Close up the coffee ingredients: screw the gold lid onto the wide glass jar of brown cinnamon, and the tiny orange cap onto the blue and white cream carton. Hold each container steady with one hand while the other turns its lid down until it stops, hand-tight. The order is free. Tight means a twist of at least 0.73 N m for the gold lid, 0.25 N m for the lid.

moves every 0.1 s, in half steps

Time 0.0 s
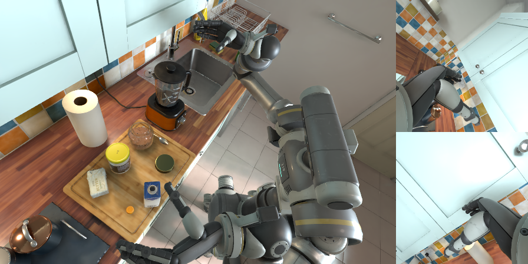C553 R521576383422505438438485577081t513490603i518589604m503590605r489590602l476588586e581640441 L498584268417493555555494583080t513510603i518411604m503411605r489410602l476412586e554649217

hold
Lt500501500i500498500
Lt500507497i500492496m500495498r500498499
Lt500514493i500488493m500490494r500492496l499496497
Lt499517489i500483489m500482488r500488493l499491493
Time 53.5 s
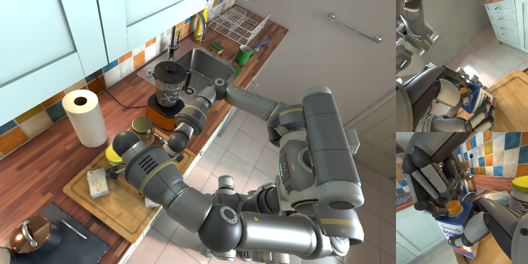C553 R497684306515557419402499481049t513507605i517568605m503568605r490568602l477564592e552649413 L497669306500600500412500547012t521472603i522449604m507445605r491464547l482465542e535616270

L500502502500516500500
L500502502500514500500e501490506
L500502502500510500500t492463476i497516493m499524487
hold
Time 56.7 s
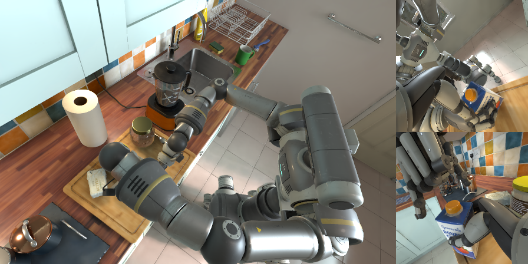C553 R497684306516557420402500480049t513507605i518568605m503568605r490568602l477564592e552648413 L497665305503599514402500519056t512508604i513416605m506463562r491466555l482467550e536616263

L500502498513490502500t500488501i499506500
L502502498521484502500t500489500i500507499
L501504496525480502500t500490500i500507499
L501506496527478503500t500490500
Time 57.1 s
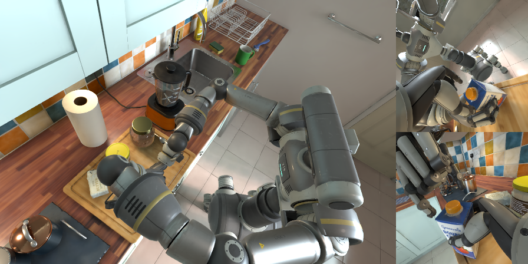C553 R497684305516557420402500480049t513507605i518568605m503568605r490568602l477564592e552648413 L497665305498596529400496506037t512494605i513426606m506463562r491466555l482467550e537617255

L502506498529476503500t500494500i500505499
L504504497529476503500t500496500i500507500e514528432
L503504495529476503500t500498500i500505500
L501504496529478503500t500497500i500505500e519546436
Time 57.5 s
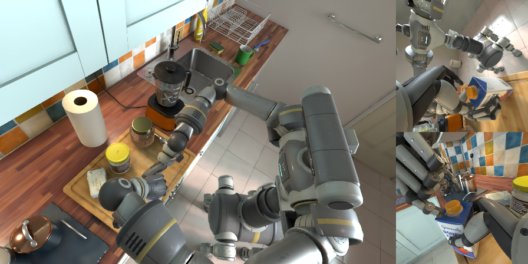C553 R497684305516557420402500480049t513507605i518568605m503568605r490568602l477564592e552648413 L498666305489587547401495487029t512489605i513432605m506463562r491466555l482467550e540622241

L502504498529478503500t500497500i500504500
L502506498527476503500t500501500i500501500e522550443
L504506497527476503500t501489498i501512498m500500499r500500499l500500499
L504508497529478503500t500499500i500501500m499500500r500501500e528552450
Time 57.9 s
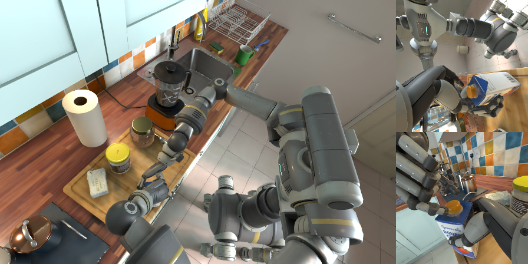C553 R497684305516557420402500480049t513507605i518568605m503568605r490568602l477564592e552648413 L498666305478576561405497470020t513484604i513439605m506463562r491466555l482467550e545632228

L504508497529478503500t501494499i501506499
L502512498527476505500t500503501i500495501m500500501r500500501
L502516498526478508500l500500501
Rt498521497i500490499m501494499r499497499 L502518500520482509500e528540466
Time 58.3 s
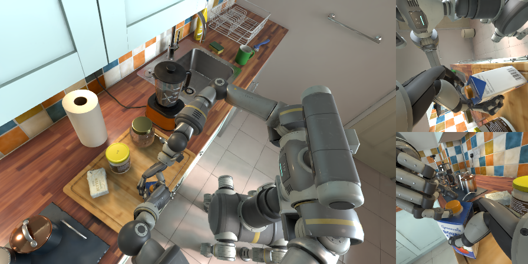C553 R497684305516557420402500480049t513507605i518568605m503568605r490568602l477564592e552648412 L498669305464562570411500454022t513485605i513436605m505463562r492466556l482467550e551640219

L502514500514486508500t500501500e522534476
hold
L500500500504498501500
hold
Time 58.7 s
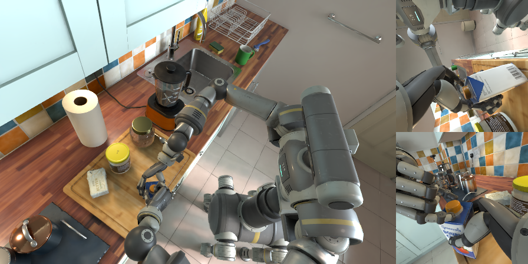C553 R497684305516557420402500480049t513507605i518568606m504568605r489568602l477564592e552648413 L498669305459557571413500450023t513485605i513436605m505463563r492466556l482467550e554645216

hold
Lt500498500i500502500
L500502500t500494500i500505500
hold
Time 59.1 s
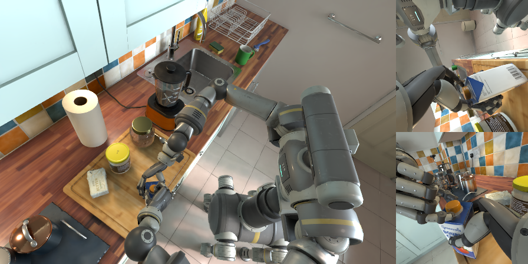C553 R497684305516557420402500480049t513507605i518568606m504568605r489568602l477564592e552648413 L498670305459557571413500450021t513484605i513438605m505463563r492466556l482467550e555645215

Lt500495500i500505500
L498502500t500496500i500505500
Lt500501500i500505500
Li500505500
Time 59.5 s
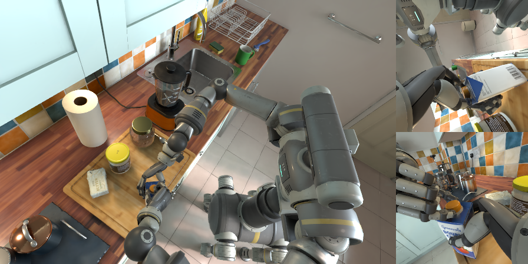C553 R497684305516557420402500480049t513507605i518568606m504568605r489568602l477564592e552648413 L498670305459557571413500450014t513480605i513443606m505463563r492466556l482467550e554645216

Lt501482495i502517495m500500499r500500498l501500499
Lt504465485i506532484m500500497l501500498
Rt500521498 Lt505459479i507537477r500500497
L500500498t505460479i508537477m500500497l501500498
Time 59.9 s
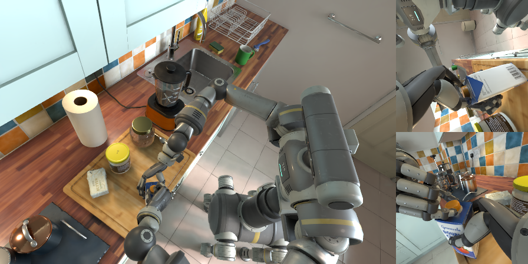C553 R497684305516557420402500480049t513507605i518568606m504568605r489568602l477564592e552648412 L498670306459557571413500450010t513478604i513446605m506463560r492466554l482467549e554645216

Lt506458476i509539474m500500497r500500498l501500498
Lt506456474i509541472r500500498
Lm500500497r500500498l500500498
Lt506458474i509542471r500500498l500500498
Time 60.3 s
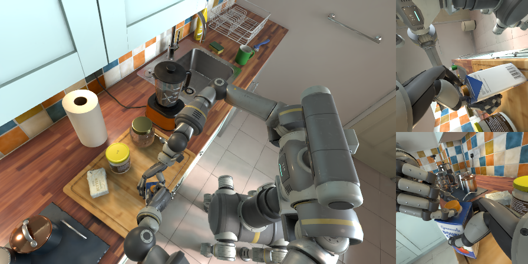C553 R497684305516557420402500480049t513506605i518568606m504568605r489568602l477564592e552649413 L498670305459557571413500450009t513475604i513444605m506463557r492466551l483467546e554645216

L500500500498508500500
L500500498500516500500t506460475i510543470m500500498r500500498l500500498
L500500500500522500500
L500500500500524500500e480518526
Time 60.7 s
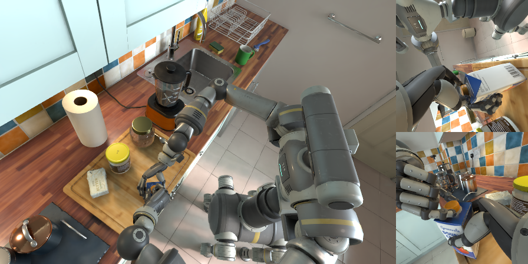C553 R497684305516557420402499480049t513506605i518567605m504568605r489568601l477564592e552649413 L498670305467557575408500460008t513474603i512443605m506463555r492467549l482467544e552646218

L500500500500524500500t506461477m500499498r500499498l500499499e481526530
L500500498500524500500
L500500498500524500500e481516532
L500500500500522500500
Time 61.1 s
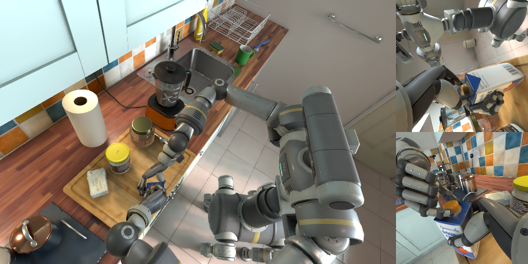C553 R497684305515557419402499481049t514506605i518567605m504567605r489567601l477564592e552649412 L497670305479557580403499475009t515473603i512442605m506462553r492466548l482466544e548650225

L502502502500514498500t503462477i511546469r500499499l500499499
Rt497522497m500496499r501498500
hold
L504502499
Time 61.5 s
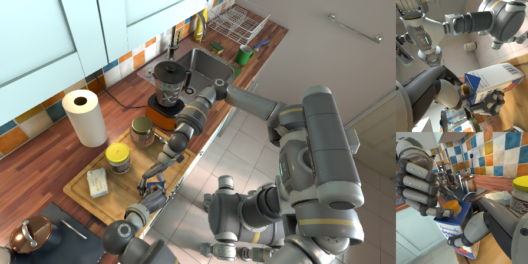C553 R497684305515557420402499481049t514506605i518567605m504567604r490567601l477564592e552649412 L497670305482557580402500478009t515473603i512442605m506462553r492465547l482465543e547650227

L502502500500504500500
L502502500500512500500t501462478i510546469r499499500
L500502500500522498500
L496502501500524498500
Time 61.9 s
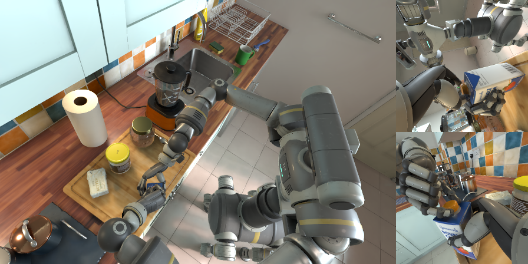C553 R497684305515557419402499481049t514506605i518567605m504567604r490567601l477564592e552649412 L497670305489557581401500487006t513471603i512443604m506462553r491464547l482465543e545650229

L496502499500522498500
L498500498500522500500t503466480
Rt495522497 L500500498500522500500
L497500496i509538473
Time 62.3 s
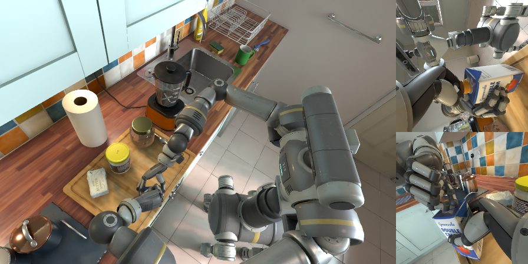C553 R497683304516557419402500480049t516509605i518571606m504570605r490569602l477564592e552649412 L497669306501557582400500501000t508453595i517470593m506462553r491464547l482465543e541650236

Rt494518497i499486498m500492499l500499500 L497504494498504500500t510476483i506525482
Lt508485490i501508498
Lt503522512i494473516m500502510r501502508l501502507
Rt492517497i499484498m500491498 Lt503520512i495473514
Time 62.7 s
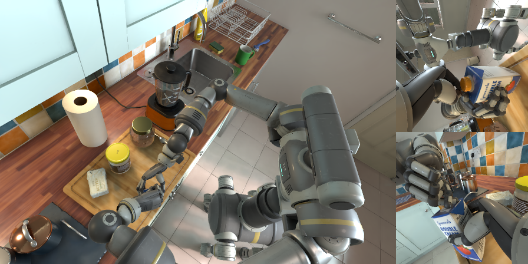C553 R497684304516557420402500480049t515509605i518571606m504570605r490568601l477564592e552648412 L497670306501557582400500502000t508453597i517468597m506462556r492466551l482467546e541649237

Lt503519510i496477510
Lt505512506r500500503
R498502500t494519497i500487498l501499500 L498502500l500500501
Rt495521497m499494499 Lt506505503
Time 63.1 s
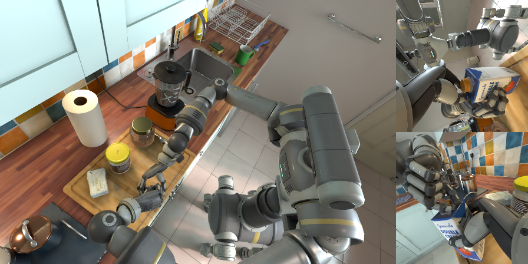C553 R497683305516557420402500480049t512506604i518568605m504568605r490567601l477564592e552648412 L497669306501557582400500501000t512467604i513451605m506463562r492466555l482467550e541649237

Lt502498500
Ri500491499l501500500 Lt500495500
Lt502484493i503514494m500500499r500500499l500500499
R498502500 Lt504473485i506526486m500500498r500500498
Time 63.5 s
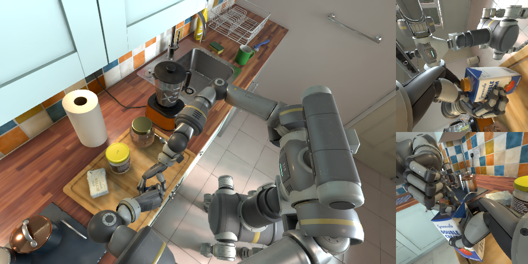C553 R497683305516557420402500480049t512506604i518568605m503568605r490567601l477564592e552648412 L497669306501557582400500502000t513461603i514453604m506463562r492466555l482467550e541649237

L498500500t503481489i504521490
Rt498522497 L498496500t501503499i500502499m500501500r500500499
R498502502498500500500 L500490500500496500500t501522502i499485501m500500501r500500501l500500501
R499502504496500501500 L502486502500492500500t501526503i499480502
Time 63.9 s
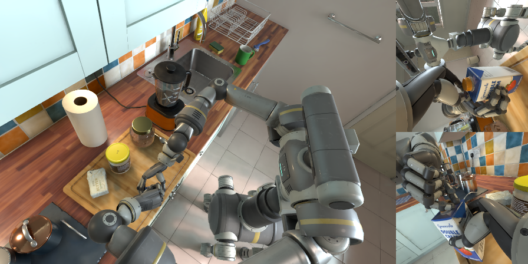C553 R497683305516557419402500480049t512506604i518568605m503568605r490567601l477564592e552648412 L497668306500557582400500500002t513470603i514448604m506463561r492466554l482467549e541649237

R497504507492500499500 L502486502500482500500t500522502m500500501
R497504509488500500500t499522498 L503488506500474500500
R498506511486500501500 L505494505500470500500
R498506513484500499500 L505498507500466500500
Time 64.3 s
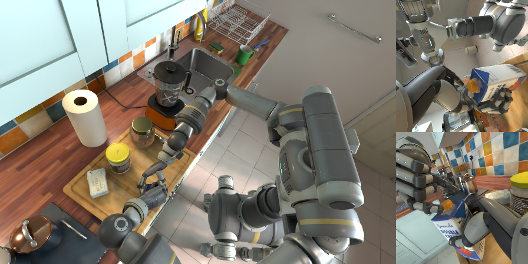C553 R497683306517550415402499480049t512506604i518568605m503568605r490567601l477564592e553650414 L498666307487558581401500484025t513487604i513434605m506463562r492466555l482467550e545649230

R496508513484500499500 L503500508502464500500e530500454
R498508513484500499500 L503500508502464500500
R498508511486500499500 L505502507500468500500
R497508509487500498500t499522497i499490499l499500500 L505506507500472500500
